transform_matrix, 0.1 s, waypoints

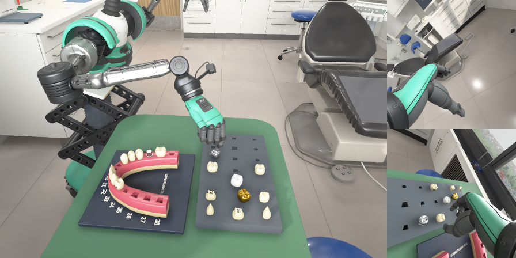R 555 -540 115, -1 0 -100, 77 -64 -1, 24, tips 15 20 125, 15 74 126, 6 44 74, -10 40 66, -21 39 60. L 408 435 279, 0 0 -100, -100 0 0, 96, tips 15 12 123, 21 -106 124, 4 -106 125, -13 -107 122, -28 -104 102. Base. Camera 584 -1186 584, -10 83 -55, 99 11 -1
right matrix: 0.639 0.769 -0.010 0.555 0.769 -0.639 -0.002 -0.540 -0.008 -0.006 -1.000 0.115; gripper: 0.024; thumb: 0.015 0.020 0.125; index: 0.015 0.074 0.126; middle: 0.006 0.044 0.074; ring: -0.010 0.040 0.066; little: -0.021 0.039 0.060
left matrix: 0.001 -1.000 0.003 0.408 -1.000 -0.001 -0.002 0.435 0.002 -0.003 -1.000 0.279; gripper: 0.096; thumb: 0.015 0.012 0.123; index: 0.021 -0.106 0.124; middle: 0.004 -0.106 0.125; ring: -0.013 -0.107 0.122; little: -0.028 -0.104 0.102
base: 0.000 0.000 0.000

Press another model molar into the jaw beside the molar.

right matrix: 0.240 0.971 -0.004 0.654 0.971 -0.240 0.000 -0.544 -0.001 -0.004 -1.000 0.101; middle: 0.006 0.043 0.074; ring: -0.010 0.041 0.066
left matrix: 0.000 -1.000 -0.001 0.408 -1.000 0.000 -0.001 0.435 0.001 0.001 -1.000 0.279
